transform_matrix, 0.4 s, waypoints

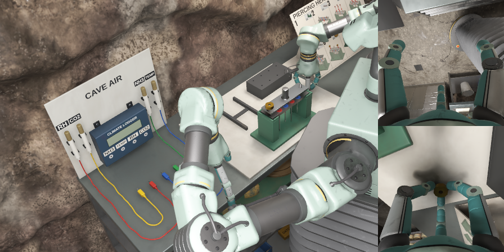R 350 -497 28, 0 -1 -100, 37 -93 1, 28, tips 0 -22 147, 19 11 147, -19 11 146. L 324 299 346, 0 0 -100, 0 -100 0, 142, tips 0 82 147, 71 -41 147, -71 -41 147. Base. Camera -70 863 1159, 45 -59 -67, -86 -50 -14
right matrix: 0.929 0.370 -0.002 0.350 0.370 -0.929 -0.008 -0.497 -0.004 0.007 -1.000 0.028; gripper: 0.028; thumb: 0.000 -0.022 0.147; index: 0.019 0.011 0.147; middle: -0.019 0.011 0.146
left matrix: 1.000 0.000 -0.002 0.324 0.000 -1.000 0.001 0.299 -0.002 -0.001 -1.000 0.346; gripper: 0.142; thumb: 0.000 0.082 0.147; index: 0.071 -0.041 0.147; middle: -0.071 -0.041 0.147
base: 0.000 0.000 0.000

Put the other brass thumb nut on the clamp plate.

right matrix: 0.924 0.382 0.001 0.350 0.382 -0.924 -0.003 -0.498 0.000 0.003 -1.000 0.048; gripper: 0.010; thumb: 0.000 -0.013 0.143; index: 0.006 0.003 0.141; middle: -0.007 0.004 0.140
left matrix: 1.000 0.000 -0.001 0.324 0.000 -1.000 0.000 0.299 -0.001 0.000 -1.000 0.346
